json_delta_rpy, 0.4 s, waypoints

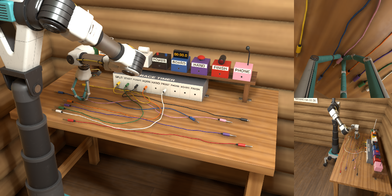R 431 68 8, 6 21 -98, -98 -16 -9, 5, tips 0 -14 197, 4 4 195, -4 5 196. Base. Camera -824 -962 856, 79 40 -47, 45 -90 -1

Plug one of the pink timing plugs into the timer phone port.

{"arm": {"position": {"x": -1.5, "y": -1.0, "z": 18.7}, "rotation": {"roll": 0.1, "pitch": 0.7, "yaw": -1.2}, "grip": 0.11, "thumb": {"thumb_x": 0.0, "thumb_y": 22.4, "thumb_z": -8.4}, "index": {"index_x": -19.7, "index_y": -17.1, "index_z": -11.5}, "middle": {"middle_x": 16.7, "middle_y": -17.7, "middle_z": -9.4}}}
